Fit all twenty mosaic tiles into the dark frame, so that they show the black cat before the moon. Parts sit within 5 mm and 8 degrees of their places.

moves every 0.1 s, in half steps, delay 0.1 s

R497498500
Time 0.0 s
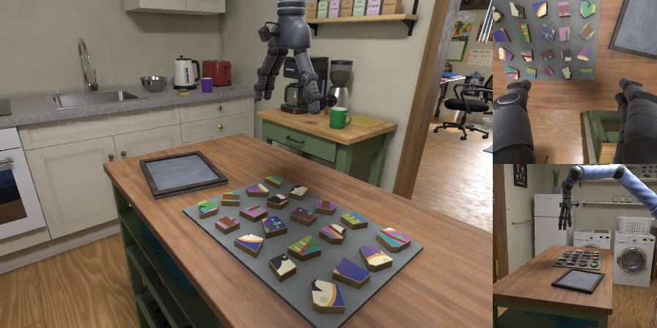C522 R524533432500600500442500582152t500408677i515590678m485590678e507430322

R497498500 B500504506
B500514520
B501524533
B501526536
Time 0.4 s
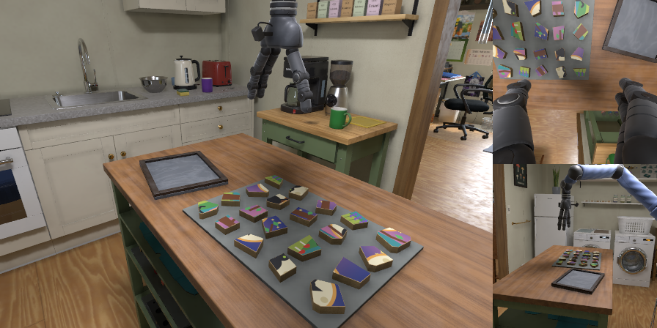C522 R517533440499600500439499579152t500408677i515590678m485590678e505430328

B500518525
hold
hold
hold
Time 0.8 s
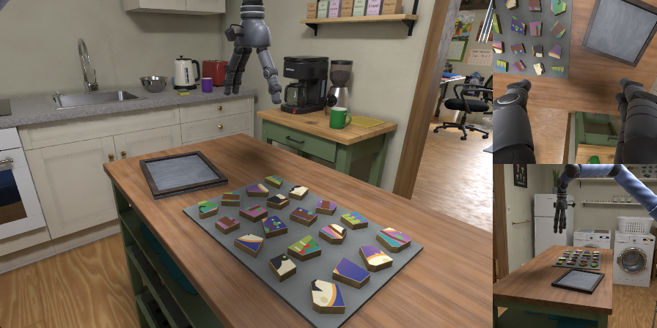C522 R504533455500600499434501575152t500408677i515590678m485590678e499430344

hold
hold
hold
hold
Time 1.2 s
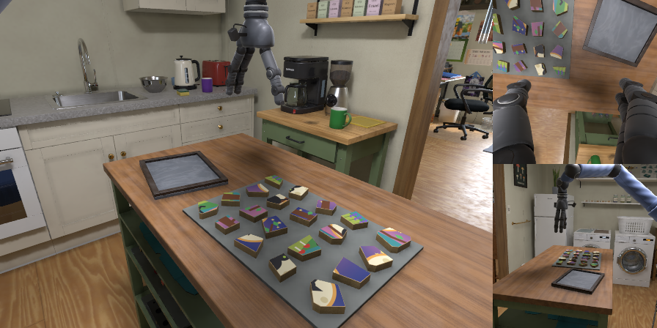C522 R505533456499600499434500575152t500408677i515590678m485590678e499430344

hold
hold
hold
hold
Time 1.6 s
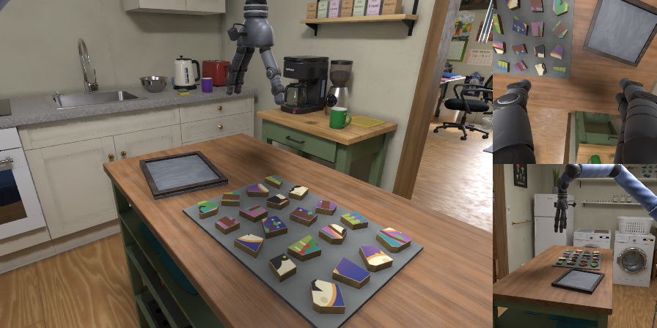C522 R505533455499600500434500575152t500408677i515590678m485590678e499430344

hold
hold
hold
hold
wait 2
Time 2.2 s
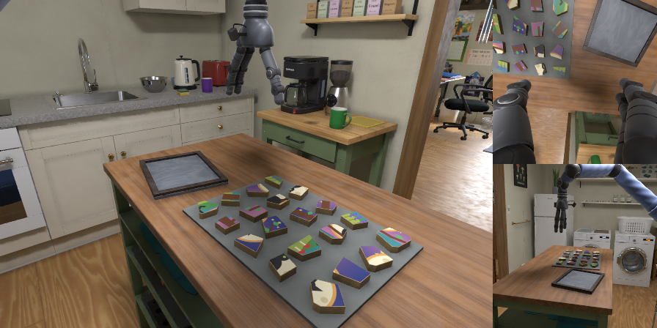C522 R505533455500600499434500575152t500408677i515590678m485590678e499430344

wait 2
R498498494503496500500
R502498487504490502500
R506496476504480502500
R510496468501470502500
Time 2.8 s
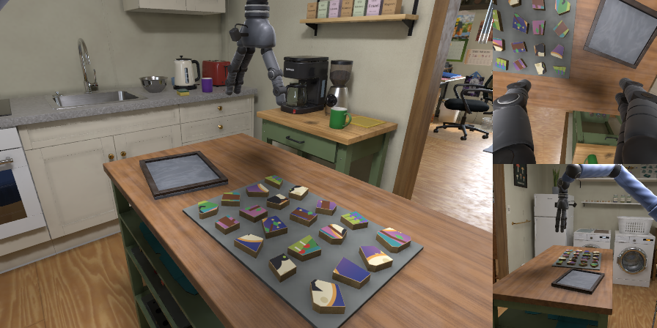C522 R506533453499600501430498572152t500408677i515590678m485590678e501430341

R513498457500460500500
R515498450500452500500
R516496445500450500500e502480453
R517496443500450500500
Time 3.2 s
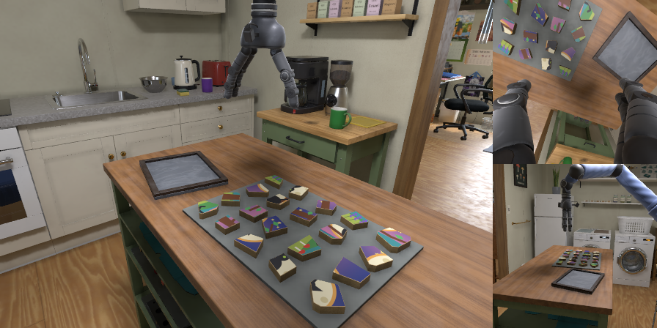C522 R509533444498600502411497546152t500408677i515590678m485590678e503428332

R519496445500448500500
R518498448499450498500
R518498448499450498500e516502460
R517498446499450498500e522508458
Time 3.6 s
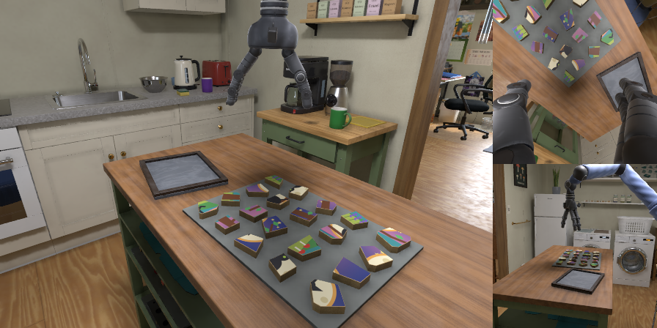C522 R514533431498600501400498509152t500408677i515590678m485590678e503423321

R519498445500452500500e511498457
R517496443499450498500e503492458
R516496445499450498500e516506460
R517496449499450498500e522512461
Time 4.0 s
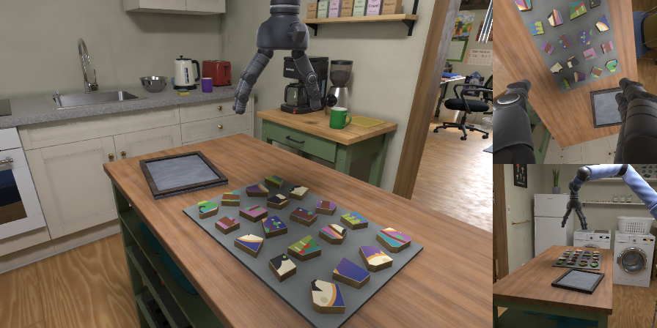C522 R519533419498600500404498471152t500408677i515590678m485590678e506423310

R516498455498458501500e511504467
R511498464498466501500
R505496478499478498500
R500496487499488498500
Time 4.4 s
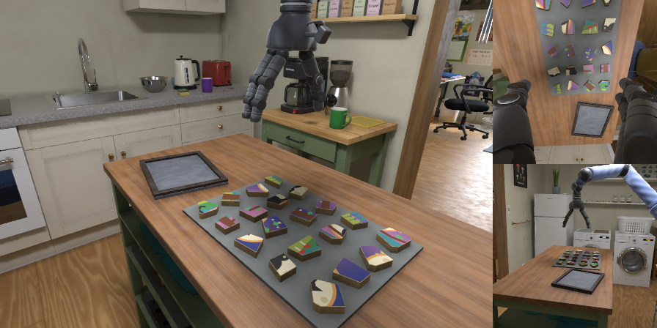C522 R522533410497600499417497444152t500408677i515590678m485590678e508423301

R498498494
R500498497500498500500
R499498498
hold
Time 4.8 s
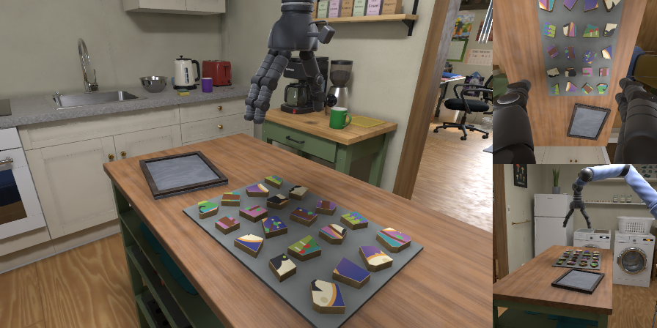C522 R523533408498600499420497441152t500408677i515590678m485590678e508423300

hold
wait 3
R494494502
hold
hold
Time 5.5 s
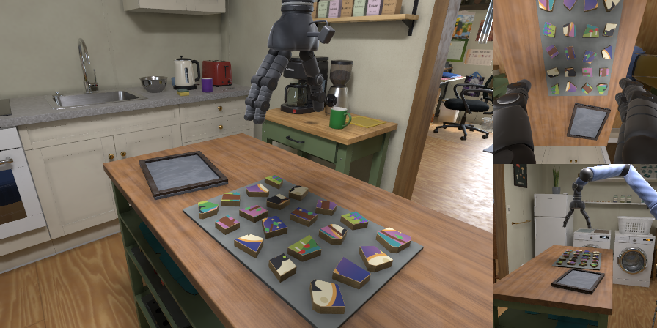C522 R523533408498600499419497441152t500408677i515590678m485590678e508423300

hold
R505506496t500507500i500494500m500494500
R516516494500502500500t500512500i500488500m500488500
R529528491500504500500t500511500i500489500m500489500
